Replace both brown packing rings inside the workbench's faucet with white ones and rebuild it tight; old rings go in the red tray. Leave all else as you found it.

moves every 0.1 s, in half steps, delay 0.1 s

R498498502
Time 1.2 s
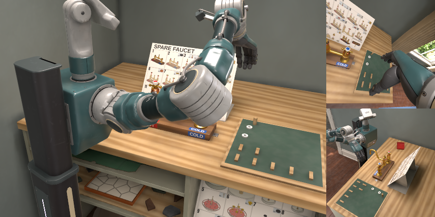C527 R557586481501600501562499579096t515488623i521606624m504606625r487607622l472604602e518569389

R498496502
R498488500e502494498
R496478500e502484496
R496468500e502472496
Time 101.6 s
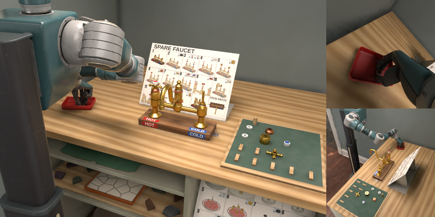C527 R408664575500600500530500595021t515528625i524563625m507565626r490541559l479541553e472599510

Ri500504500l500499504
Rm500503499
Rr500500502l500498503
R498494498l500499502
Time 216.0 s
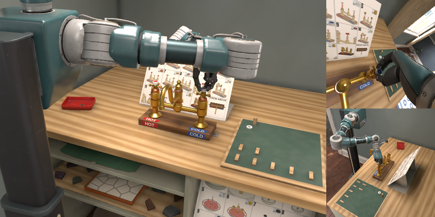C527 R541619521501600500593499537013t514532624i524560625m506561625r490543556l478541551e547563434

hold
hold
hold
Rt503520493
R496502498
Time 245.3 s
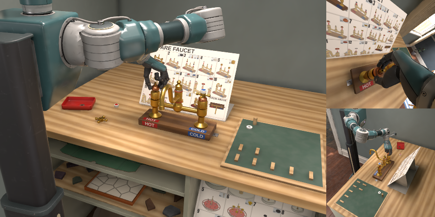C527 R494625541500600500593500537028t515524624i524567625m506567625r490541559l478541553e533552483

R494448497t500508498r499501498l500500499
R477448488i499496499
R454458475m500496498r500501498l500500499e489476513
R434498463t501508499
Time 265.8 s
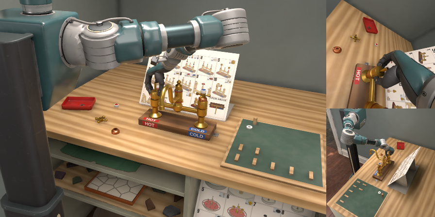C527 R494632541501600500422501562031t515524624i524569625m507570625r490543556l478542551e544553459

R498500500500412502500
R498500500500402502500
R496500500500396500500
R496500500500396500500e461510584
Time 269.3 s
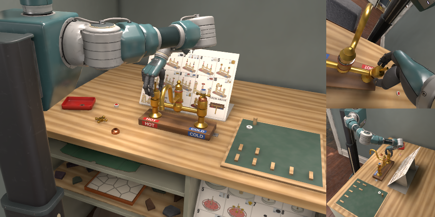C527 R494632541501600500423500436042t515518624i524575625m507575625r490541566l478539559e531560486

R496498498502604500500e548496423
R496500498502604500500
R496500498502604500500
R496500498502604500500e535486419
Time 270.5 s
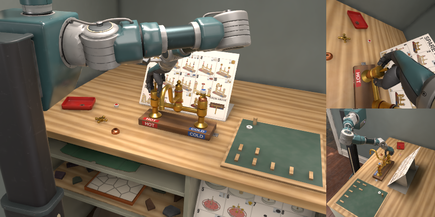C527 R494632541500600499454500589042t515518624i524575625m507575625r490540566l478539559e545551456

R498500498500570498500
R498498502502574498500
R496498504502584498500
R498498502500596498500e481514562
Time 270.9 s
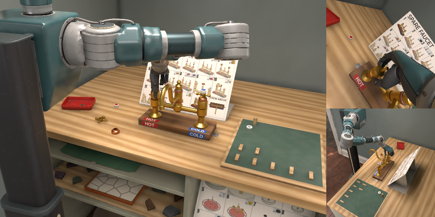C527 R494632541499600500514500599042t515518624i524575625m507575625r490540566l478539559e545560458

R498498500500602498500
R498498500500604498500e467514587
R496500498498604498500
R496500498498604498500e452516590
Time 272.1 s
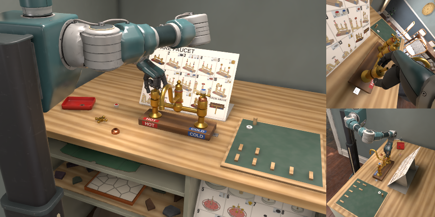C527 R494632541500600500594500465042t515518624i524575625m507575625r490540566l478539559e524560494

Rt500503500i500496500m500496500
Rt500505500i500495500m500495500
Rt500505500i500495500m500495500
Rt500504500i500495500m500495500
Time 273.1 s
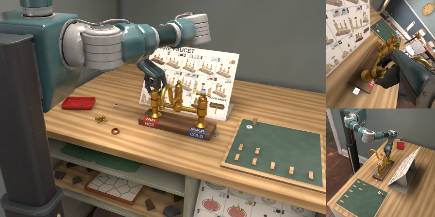C527 R494632541500600500594500466031t515523624i524569625m506569625r490540564l479539557e524559495

R498498498500416500500t500512498i499493499r500500497l501500498e525458470
R498498498500398500500t500513497l501501498
R498500498500396502500t500515497i499492499m500492498r500500497l500500498
R498500498500396502500t500516496i499492498m500492497l500500498
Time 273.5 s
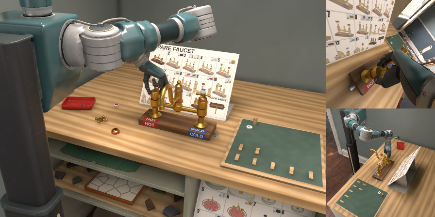C527 R494632541500600500597500526031t516523624i524568625m506569625r490540561l479540555e531552486

R498500498500396500500t500517495m500491497r500501497l500500498
R498500498502396500500m500492497l500501498e546492410
R496500498502396502500i499492498r500501498
R496500498500396502500t499517496l500501499
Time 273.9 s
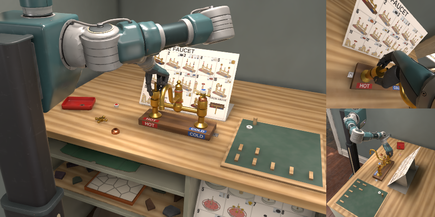C527 R494632541500600499559500580030t516523624i524568625m506569625r490541558l479540553e539551473

R498500496500400502500r499501499l500501499
R498500496500414502500e513488449
R498500496500430502500e502474478
R498500498500438502500r500501499
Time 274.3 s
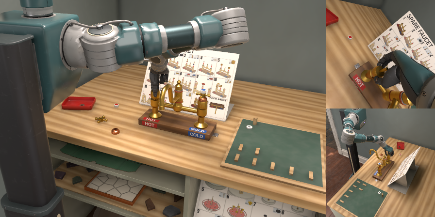C527 R494632541501600499492501600030t515524624i524569625m506570625r490542557l478541551e544549458

R500500498500444502500
R500500498500452502500e498490504
R500500500500454500500e504520498
R498500500500454500500e509544493
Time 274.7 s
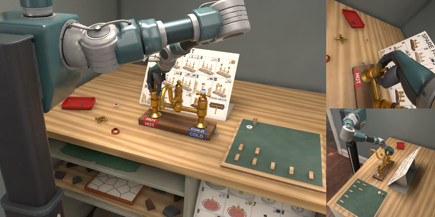C527 R494632541500600500449500586030t515524624i524568625m506570625r490543556l478542551e543546458

R498500500500450500500e506552499
R498500498498436500500
R498500498498424502500
R498500500500414502500
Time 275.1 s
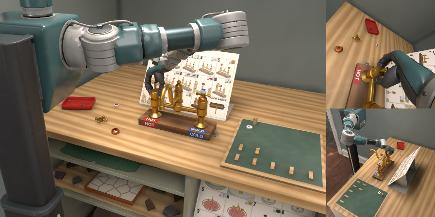C527 R494632541501600500422501563030t515524624i524569625m506570625r490543556l478542551e544553459

R498500500500404502500
R496500500500396500500e467518581
R496500500500394500500
R498498500500394500500e455508584
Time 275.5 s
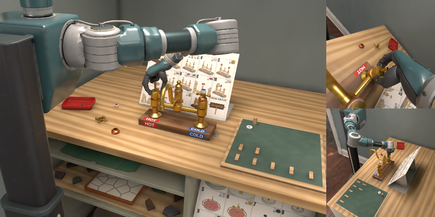C527 R494632541500600501400500490030t515524624i524568625m506570625r490543556l478542551e538559475

R498498498498394500500
R498498500498394498500e445498581
R498498500498394498500
R498498498500394498500e452494559
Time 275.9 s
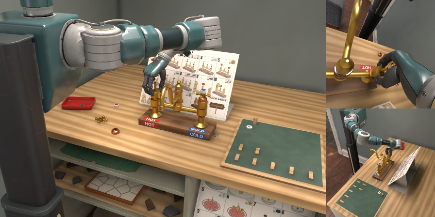C527 R494632541499600500429500430030t515524624i524569625m506570625r490543556l478542551e530559487

R498498500500396498500
R498498500500396498500e462484540
R498498498500394498500
R498498498498420498500
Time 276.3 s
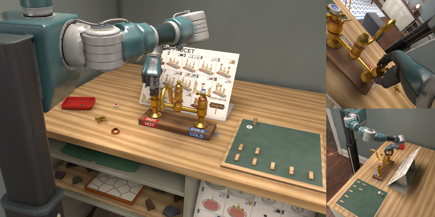C527 R494632541499600501507501400030t515524624i524568625m506570625r490543556l478542551e521556498

R498498500498462498500
hold
hold
hold
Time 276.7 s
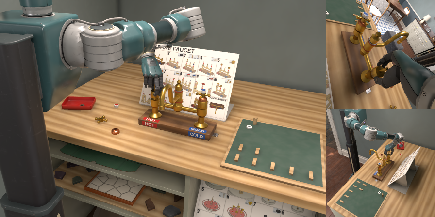C527 R494632541499600500533500405030t515524624i524568625m506570625r490543556l478542551e520556499

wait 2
R498496500
hold
Ri498491498m501491498
hold
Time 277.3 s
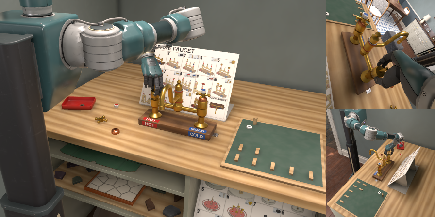C527 R494632541499600500533500405030t514524624i524568625m506570625r490543556l478542551e519556499

Rt500515496
Rt500507499i499496499m500496499
Rt501500500i501500500m499500500
Rt500499500i500501500m499501500
Rt500499500i500502500m499501500
Rt500498500i500502500m500502500
Rt500497500i500503500m500503499
Rt500496500i500504500m500504499r500498503l500499503
Rm500502499r500498506
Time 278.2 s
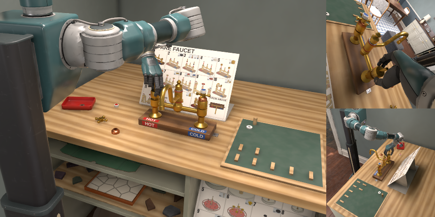C527 R494631541499600500533500405039t514520624i524573626m506575625r490542557l478541552e519556499

Rt501499500r500498506l501497504
Rr500500502l501499504
R498500498500526498500r500500502l500500503
R496500498500568498500r500500502l500500503
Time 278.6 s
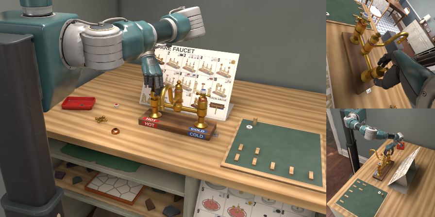C527 R494632541500600500526500403042t515518624i524575626m506575625r490540562l479539557e520556499

R498500498502596500500r500499503
R500500498502604500500r500500502e529510473
R498500496500604500500r500500502l501500501
R496498498500604500500e541504452
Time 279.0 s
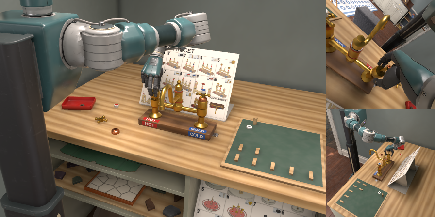C527 R495632541500600500464500407042t515518624i524575626m506575625r490540565l478539559e524559495

R496498498500604500500l500500501
R498498498502606498500
R496498498502606500500e550496423
R496498498502604500500
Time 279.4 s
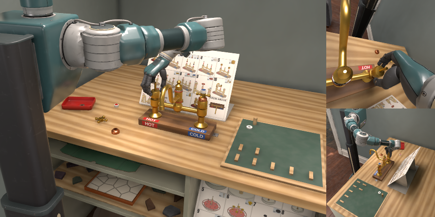C527 R495632541501600500409501459042t515518624i524575626m506575625r490540566l478539560e533560483

R496498498502604500500
R496500498502604500500
R496498498502598500500
R496498498502586500500
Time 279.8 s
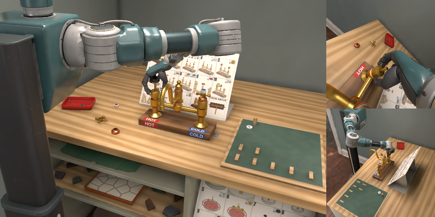C527 R495632541500600499406501533042t515518624i524575626m506575625r490540566l478539560e542558465

R496498500502576498500e508466467
R498500500500568498500
R496498498500562500500
R496500496500560500500e504500482
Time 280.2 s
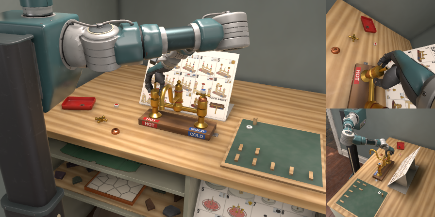C527 R495632541501600499437501577042t515518624i524575626m506575625r490540566l478539560e544552457

R494498497500560500500e508528477
R496500498500564500500e506548485
R498498500502568498500
R498498502502574498500
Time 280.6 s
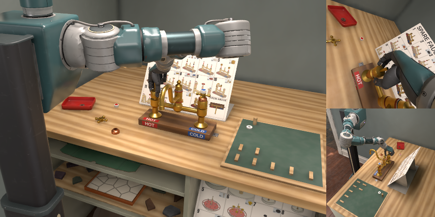C527 R495632540500600499483501599042t515518624i524575626m506575625r490540566l478539560e545558454

R496496502500584498500
R496498502500596498500
R496498502500602498500
R498500500500604498500e467510589
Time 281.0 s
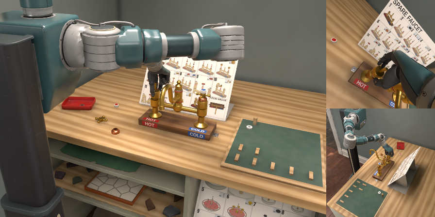C527 R494631541499600500549501587042t515518624i524575626m506575625r490540566l478539560e542562465

R498500498500604498500
R498498498498606496500
R496500498496606498500e449522583
R496500498496604498500e450492577
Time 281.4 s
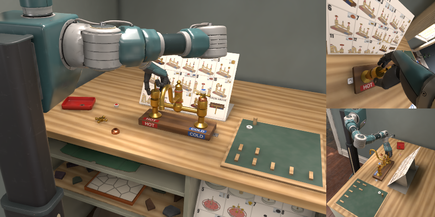C527 R495632541499600501596501528042t515518624i524575626m506575625r490540566l478539560e533566483

R496500498498604498500e448460573
R498496498498596498500e454450559
R498494498498558498500
R498498498498520500500
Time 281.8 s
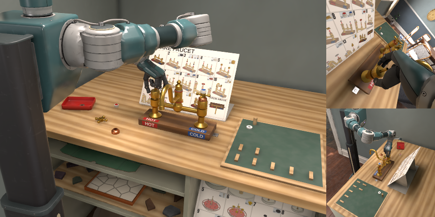C527 R494631541500600501594500467042t515518624i524575626m506575625r490540566l478539560e524559494

Re498494504
hold
hold
R496498500
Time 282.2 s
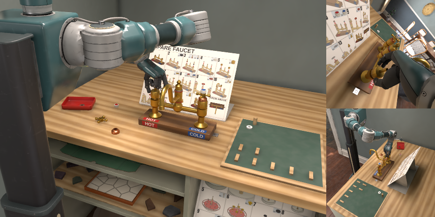C527 R495632541500600500594500466042t515518624i524575626m506575625r490540566l478539560e524558495

Ri500498500
Rt500505500i500494500m500496500
hold
Rt500505500i500494500m500496500
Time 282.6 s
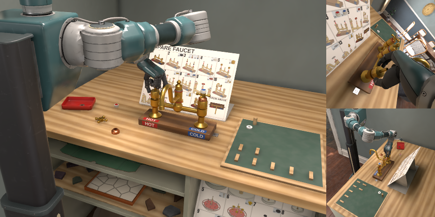C527 R494632541500600500594500466035t515521624i524570626m506572625r490540566l478539560e524558495

Rt500499500i500494500m500496500
Ri500499499m500496500
Rm500495500
Rt501507499i499495499m500499500
Rt501513498i499492499m500497499r500500497l501500498
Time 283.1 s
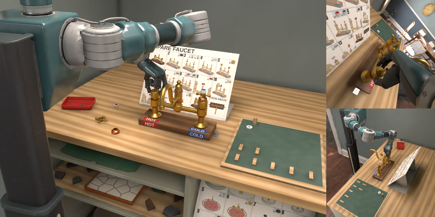C527 R495632541500600500594500466034t515520624i524569625m506569626r490540566l478539560e524558495

Rt501514498i499491499m500496498
Ri499491498m500494498r500500497l501501497
R498498498500474500500r500500497l501500497
R498498498500430500500r500500497l501500497
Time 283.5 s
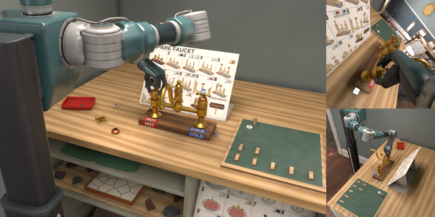C527 R494632541500600500595500468031t515523625i524568626m506569625r490540563l479539557e524557494

R498498498500400500500r500500497l500500498e535474457
R498498498500392502500r500500497l500500498
R498498498500392502500t500514497i498491498l500500498e550478427
R498498498500392500500t500516496i498490498m500494498r500501498l500501498
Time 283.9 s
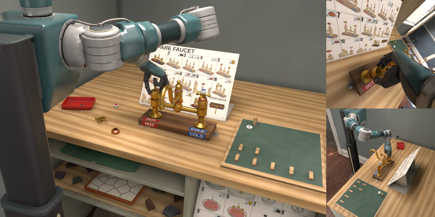C527 R494631541499600499593501538030t516522625i524567626m506568625r490540559l479539554e533552483

R496498498500392500500t500518495i498489497m500493497r500501498l500501498e550488409
R498498496500392502500
R498498496502394502500r499501499l500501499e538490403
R498498496502396502500t499517496
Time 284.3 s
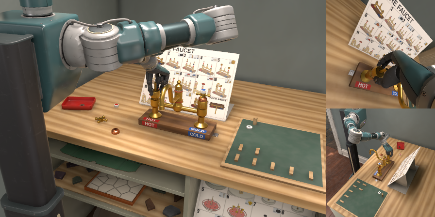C527 R494631541500600499538501593030t516523624i524567626m506568625r490541557l479540552e542550464

R498498496500408502500e511476451
R500498498500430502500r500502499l500501499
R500498498500448502500
R500498498500454502500
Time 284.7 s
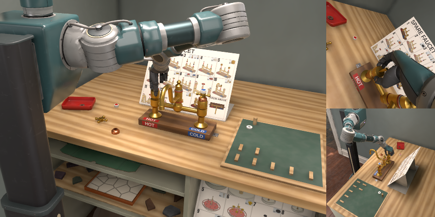C527 R494631541500600500482501598030t516524624i524568626m506569625r490542556l478541551e543546458

R500498498500454500500
R502498498500456500500e500502502
R500498500500456500500e506534497
R500498500498454502500
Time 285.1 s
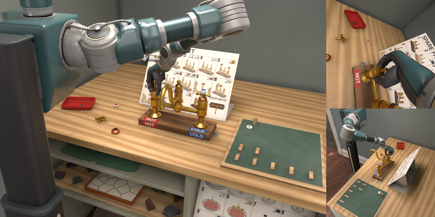C527 R494631541501600500450500586030t515524624i524568626m506569625r490543556l478542551e543543458

R500498500498452502500e506550501
R500498500498446502500e503558506
R498496500500428502500e500568520
R498496500500420502500
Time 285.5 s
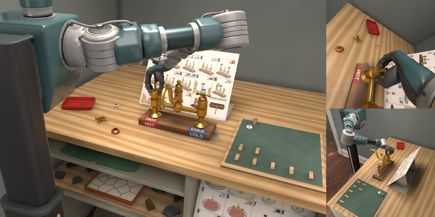C527 R494631541501600500422501563030t516524624i524568626m506569625r490543556l478542551e544553458

R498496500500446502500
R498496500500478502500
R498496500
hold
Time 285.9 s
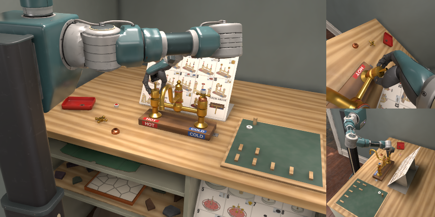C527 R494631541500600501404500527030t515523624i524567626m506569625r490543556l478542551e543560463

hold
R498496500t500516496m500493498
R498492500
R498486500
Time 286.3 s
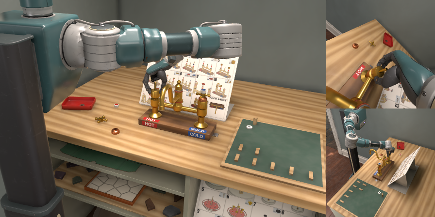C527 R495631541500600500404500528030t515523624i524568626m506569625r490543556l478542551e543560464

R496484498
R496480498
R496474498t501511498i499491498m500495499
R498462498
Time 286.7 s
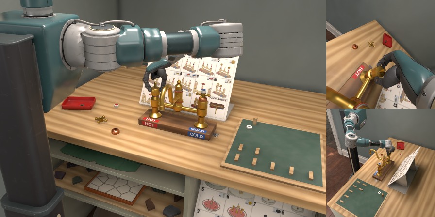C527 R494627541500600500404500528030t513523624i524567626m506569625r490543556l478542551e543559463

R498450498t502512497i498490497
R498442500t502515497i498490497m500494498
R496444500498502498500t502517496i498489497
R490456501498514500500t503518496m500494498
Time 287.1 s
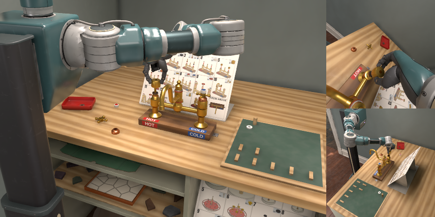C527 R495618541500600500404500528030t513522624i524566626m506569625r490543556l478542551e543556462

R484470502500526500500
R477484506500534500500
R471494509500536500500e501484494
R467502511500538498500
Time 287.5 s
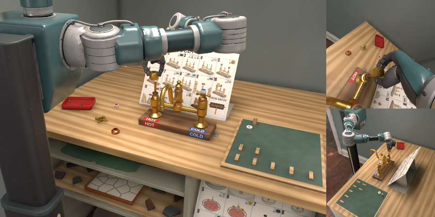C527 R492612542500600500410500543030t514523624i524566626m506569625r490543556l478542551e544554459

R465506510500538498500
R467510509502538500500
R469512509502538500500
R469512509500538500500
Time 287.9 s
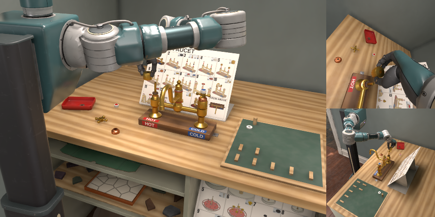C527 R485614545500600500428500569030t514523624i524566626m506569625r490543556l478542551e543550461

R469514509500538500500
R469516509500540500500
R469516509500540500500
R471516509502538498500
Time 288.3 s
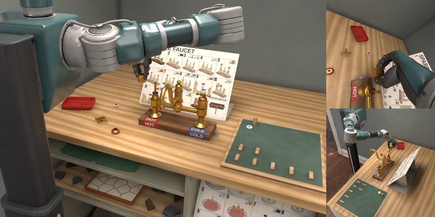C527 R479617547500600499450500587030t514523624i524566626m506569625r490543556l478542551e541549466

R471518507500538498500
R471518507500540500500e484506539
R471518509500540500500
R473518509502538500500
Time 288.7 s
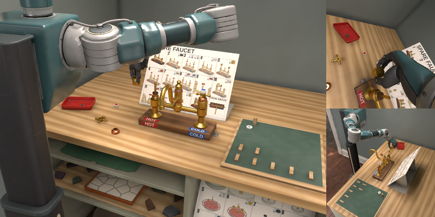C527 R473621549500600499476500597030t514523624i524566626m506569625r490543556l478542551e538550474

R473520507502538500500t504518496i498488496
R473520505500538498500
R473522507500538498500
R473522507500538500500e465516551
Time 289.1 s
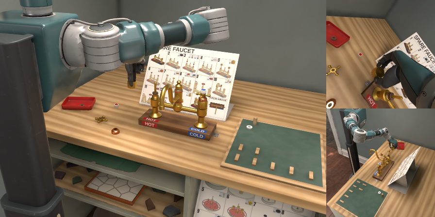C527 R468626551500600500504500600030t515522625i525566625m506568625r490543556l478542551e533555484

R475522507500538500500e465514549
R477522508500538498500e465520547
R477524506500538498500e463522546
R477526504500538500500e457526544
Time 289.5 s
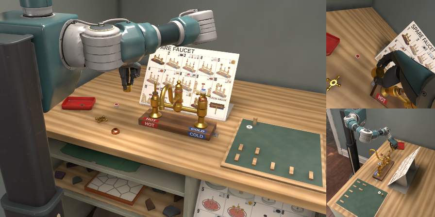C527 R464630553500600500529500596030t516522625i525566625m506568625r490543556l478542551e527557492

R477524506500538500500e460526540
R479526506500538500500e458528538
R479528504500538498500e458526536
R481526504500538498500
